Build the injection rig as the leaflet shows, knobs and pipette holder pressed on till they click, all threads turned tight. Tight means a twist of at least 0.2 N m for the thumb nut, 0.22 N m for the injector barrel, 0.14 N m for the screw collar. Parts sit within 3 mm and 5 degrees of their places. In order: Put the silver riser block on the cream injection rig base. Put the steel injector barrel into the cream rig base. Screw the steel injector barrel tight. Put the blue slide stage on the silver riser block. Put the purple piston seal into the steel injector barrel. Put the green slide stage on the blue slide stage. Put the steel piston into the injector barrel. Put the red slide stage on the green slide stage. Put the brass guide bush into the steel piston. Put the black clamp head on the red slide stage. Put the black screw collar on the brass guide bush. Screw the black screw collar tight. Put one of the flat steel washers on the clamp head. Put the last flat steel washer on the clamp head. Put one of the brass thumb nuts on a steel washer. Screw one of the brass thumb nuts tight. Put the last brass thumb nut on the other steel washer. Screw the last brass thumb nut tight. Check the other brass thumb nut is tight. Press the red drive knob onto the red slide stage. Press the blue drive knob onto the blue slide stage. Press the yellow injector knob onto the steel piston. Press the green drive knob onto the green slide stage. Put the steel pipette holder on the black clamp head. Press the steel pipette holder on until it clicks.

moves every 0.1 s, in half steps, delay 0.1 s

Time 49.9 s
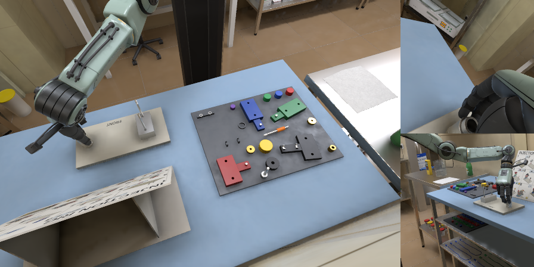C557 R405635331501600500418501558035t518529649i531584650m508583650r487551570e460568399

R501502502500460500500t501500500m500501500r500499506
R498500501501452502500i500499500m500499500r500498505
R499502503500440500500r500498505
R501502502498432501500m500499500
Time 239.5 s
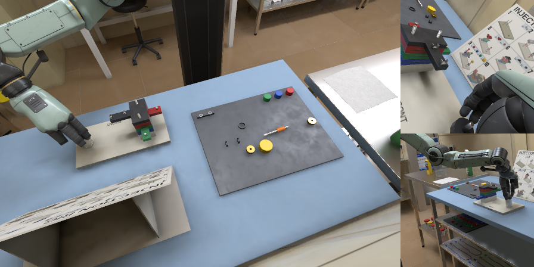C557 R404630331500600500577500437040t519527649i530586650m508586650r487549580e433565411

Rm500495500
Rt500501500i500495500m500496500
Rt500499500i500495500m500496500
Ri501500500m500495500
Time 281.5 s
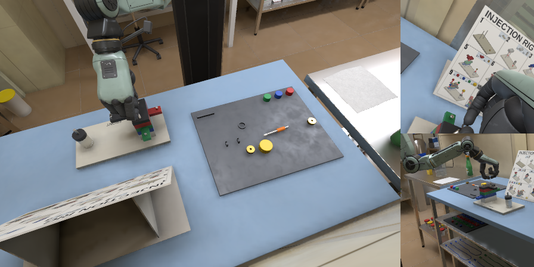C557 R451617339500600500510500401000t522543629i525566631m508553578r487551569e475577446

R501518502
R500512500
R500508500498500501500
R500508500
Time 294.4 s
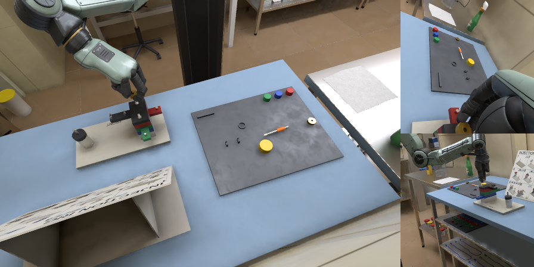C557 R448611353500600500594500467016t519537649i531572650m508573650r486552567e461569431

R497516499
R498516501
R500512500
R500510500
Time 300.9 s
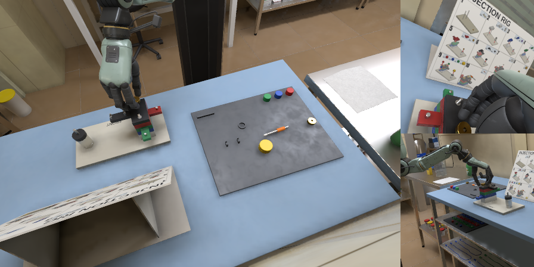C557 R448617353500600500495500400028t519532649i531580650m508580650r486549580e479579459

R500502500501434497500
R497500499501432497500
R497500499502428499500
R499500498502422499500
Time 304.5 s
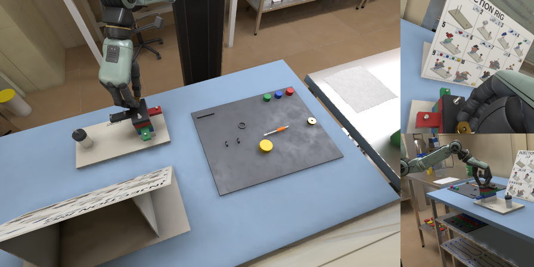C557 R448617353501600500465501406015t519539649i531574650m507571649r486551568e482580462

R504500498501560502500
R503500497501560502500
R501500497501562502500
R501500497501564502500
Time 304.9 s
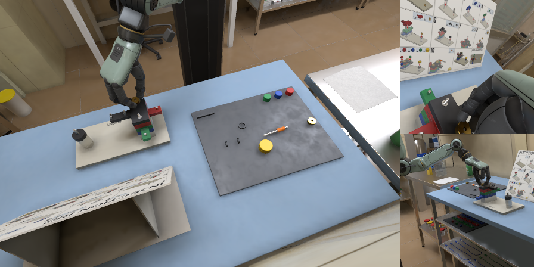C557 R448617353500600500427500432015t519539649i531574650m507571649r486551568e482579459

R501500497503566501500
R501500497502572499500
R501500497502578499500
R500500496503580501500
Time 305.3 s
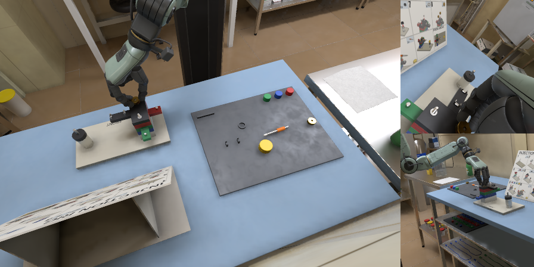C557 R448617353501600499402501479015t519539649i531574650m507571649r486551568e483577446

R500500496503584501500
R501500497503580501500
R501500497502548499500
hold
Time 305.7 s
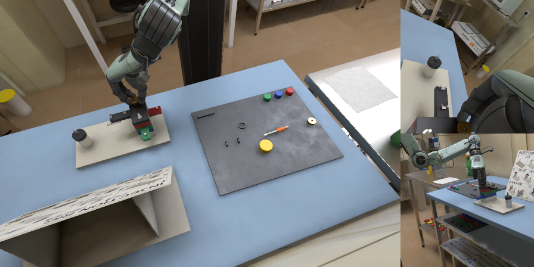C557 R448617353500600500407500537014t519539649i531574650m507572649r486551568e483572430

R499498498
hold
Rt503513496i499492498m500495498
Rt501504499i500498499m500499499
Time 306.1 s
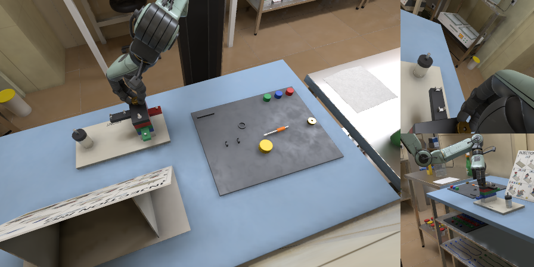C557 R448617353500600500408500539015t519539649i531574650m507572649r486551568e482571430

R499500498500496500500t500499500i500501500m500501500
hold
R501500497500496500500t500499500i500501500m500501500
R501500497500494500500i500501500m500501500
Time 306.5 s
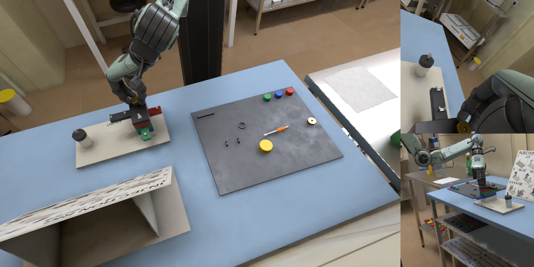C557 R448617353500600500407500537018t518537649i531575650m507573650r486551568e482572430

R500500500500484500500t500497500i500503500m500503500
R500500500500454500500t501495500i500505500m500506500r500499504
R500500500498426501500t501496500i500504500m501507500r500498507
R500500504498418501500m501505500r500497508
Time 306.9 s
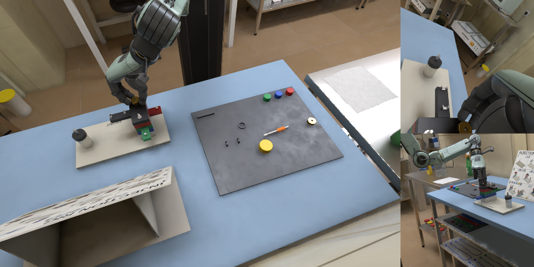C557 R448617352501600501401501512026t519533649i531579650m507578650r486550570e483575440

R500500504498420501500m501501500r500499506
R499500503498424501500r500500505
R498500501498430501500r500500503
R500500500497434499500m500499500
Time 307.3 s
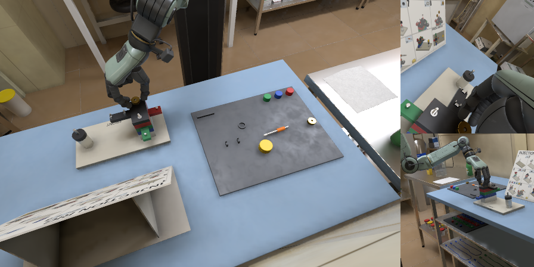C557 R448617353500600501412500453029t519532649i531580650m508581650r486549578e482579455

R501502502499436498500r500500501
R499500503498440501500
R498500501498442501500
R498502501499442498500
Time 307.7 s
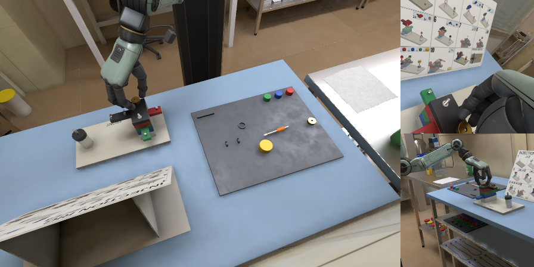C557 R448617353499600501443500418029t519532649i531580650m508580650r486549580e482579462

R498500501499442498500
R498500501499442498500
R498500501499442498500
R498500501499442498500
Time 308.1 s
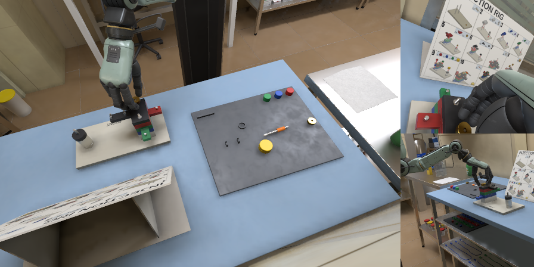C557 R448617353500600500486500401029t519532649i531580650m508580650r486549580e480579460

R497500499500438500500
R497500499500434500500
R499500498499432498500
R500500500501428497500
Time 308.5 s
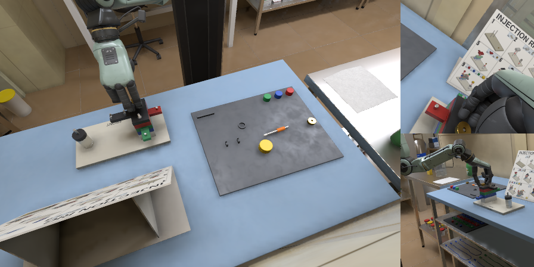C557 R448617353499600499534500406029t519532649i531580650m508580650r486549580e473578452

R498500501502422499500
R497500499502418499500
R499500498502414499500
R499500498502414499500
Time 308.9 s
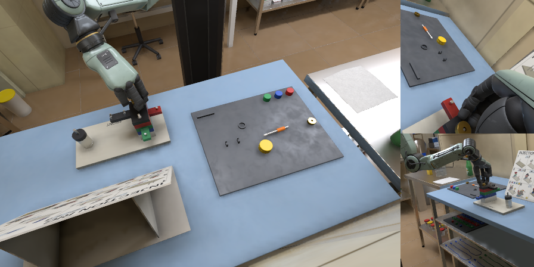C557 R448618353500600499582500443029t519532649i531580650m508580650r486549580e463572436

R500498500502442499500
R500498500502478499500
hold
R501498502
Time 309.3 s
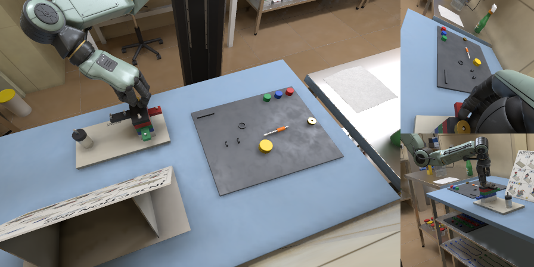C557 R448618352500600499597499475029t519532649i531580650m508580650r486549580e460568429

hold
hold
hold
R500502500
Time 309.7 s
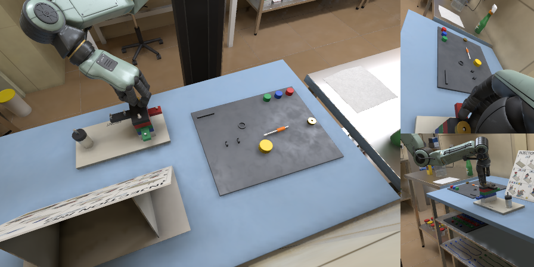C557 R448617352500600500597499475029t519532649i531580650m508580650r486549580e460568429

hold
R500500500
hold
hold
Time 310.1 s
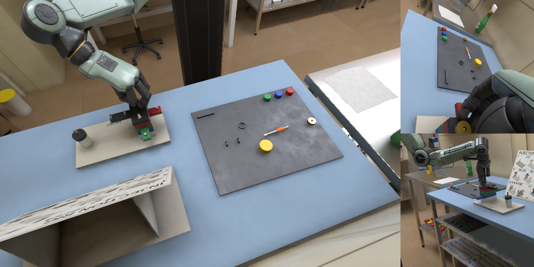C557 R448618352500600500597500474029t519532649i531580650m508580650r486549580e460568429

Rt500503500i500496500m500498500
Rt500505500i500494500m500495500
Rt500505500i500493500
Rt500505500i500493500m500495500
Rt501500500i499498499m500495500
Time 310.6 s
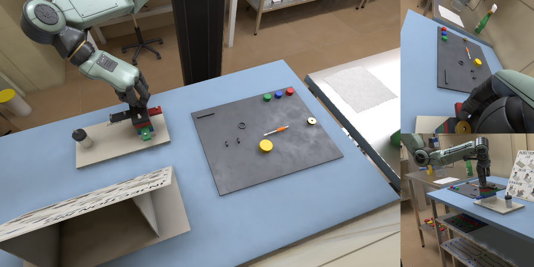C557 R448618352500600500597500474019t519536649i531574651m508575650r486549580e460568429

Rt500499500i499499499m500495500
Rt500503499i499496499m500499500
Rt501510498i499492499m500498499r500500498
Rt501515496i499490498m500496498r500500496
Rm500495497
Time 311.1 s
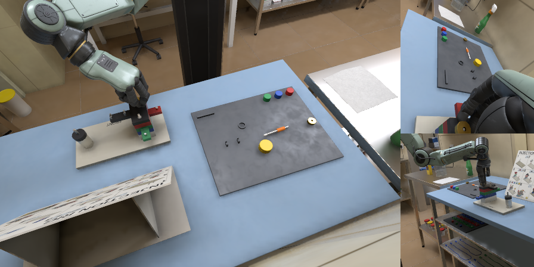C557 R448618352500600500597500474017t519537649i531573651m508572650r486549579e460568429

R500500500500514500500t501514496r500500496
R500500500501550502500i498491497r500500497
R501500502501580502500r500500497
R501500502500586500500t502514496i498490497r500501497
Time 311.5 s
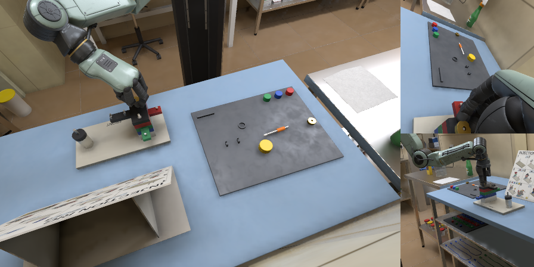C557 R448618352500600501587501450015t519538649i532573651m508572649r486549574e464573438

R500500500500584500500t503516495m499494498r500501497
R500500500498580501500t504519494i498488496m499493497r500501497
R503500501498572501500r500501497
R503500501498568501500
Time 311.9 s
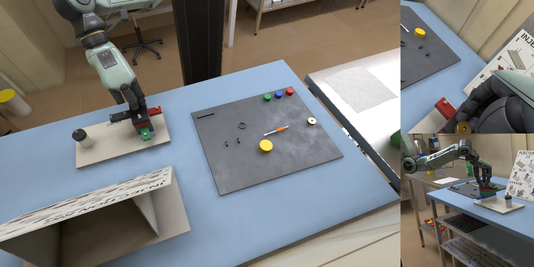C557 R448618353501600501540500408014t518538648i532572651m508571649r486550570e474578452

R502500499499566503500r500501498
R502500499501562502500
R502500499500560500500
R502500499498558501500
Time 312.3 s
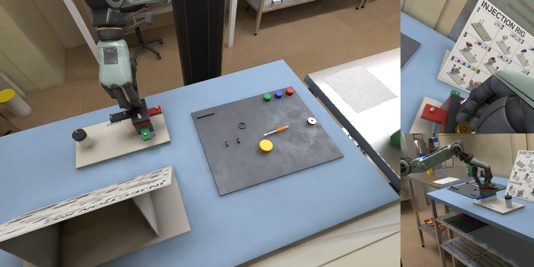C557 R448618353501600500491500400014t517538648i532572650m508571649r486551568e480579460

R502500499501558502500
R502500499501558502500t506519495m500494498r500501500
R504500498501558502500
R503500497501560502500
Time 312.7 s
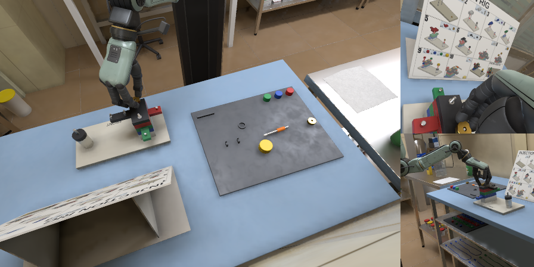C557 R448618353501600499448500414014t518538649i532572650m508572649r486552568e482580462

R503500497503562501500
R503500497502562499500
R503500497502564499500
R503502497503568501500
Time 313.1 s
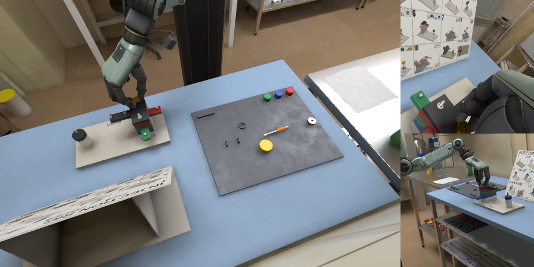C557 R448618353501600499414500448014t518538649i532572650m508571649r486552568e483579455

R503502497503574501500
R502500495502580499500
R500502496504584498500
R500500496504584500500
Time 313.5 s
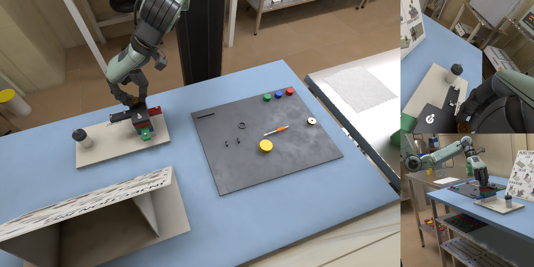C557 R448618353500600499400500505014t518538649i532571650m508572649r486552568e483575439

R500500496504560500500t507519494i497489496
R500500496502524499500
R501500497502506499500
R501500497502500499500
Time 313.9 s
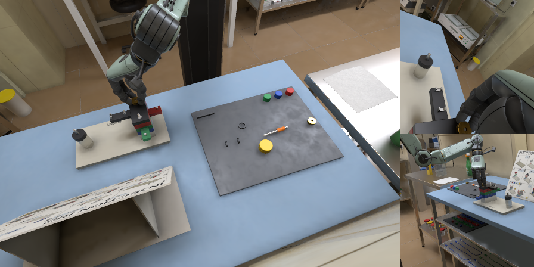C557 R448618353500600499408500539014t518539649i532572650m508572649r486552568e483572430

Rt506517495
Rt502508498i499495499m500497499
R500500496502496499500t499500500i500499500m500501500
Rt500499500i500501500
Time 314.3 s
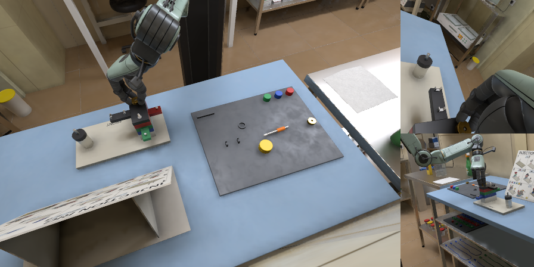C557 R448618353500600500408500539015t518538649i532573651m508572649r486552568e483572430

R501502497501496497500m500501500
R501502497501494497500t501499500i500501500m500501500
R499500498500490500500t501498500i500502500m500502500
R502500499500466500500t501495500i500506500m500506500r500499502
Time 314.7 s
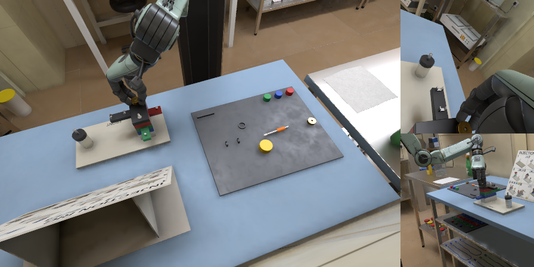C557 R448618352500600500407500536019t518536649i532574651m508574650r486552568e483572431

R502502499502434499500t501494499i499507499m501507499r500498506
R501500502500418500500t501497499i499504499m501507499r500497508
R500500504498418501500t501500500m500502500r500498508
R500500504498422501500m500499501r500499506
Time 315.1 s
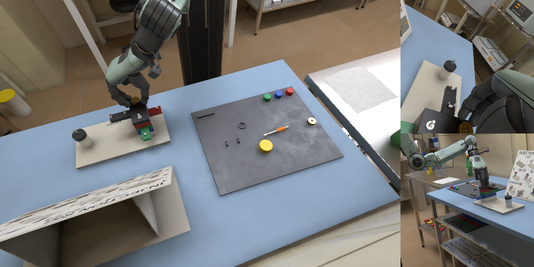C557 R448618352500600500401500487031t519531648i531580650m508582649r486549574e483577447

R499502503500428500500
R500502500500432500500r500500502
R500502500497436499500
R499500503497438499500
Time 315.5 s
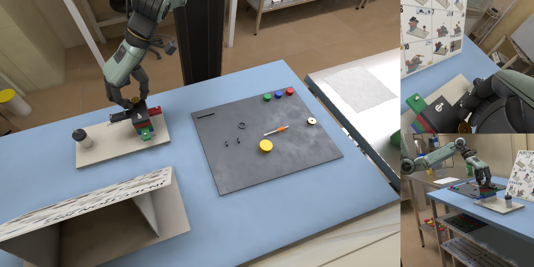C557 R448618352500600501422500437029t520532649i531580650m508580650r486549579e482579459

R499500503500440500500
R499500503500440500500
R498502501499442498500
R500502500499442498500
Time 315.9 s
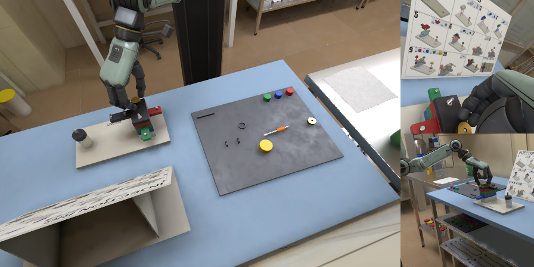C557 R448618353500600500459500409029t520532649i531580650m508580650r486549579e481579462

R500502500500442500500
R498500501500442500500
R498500501499440498500
R497500499499436498500
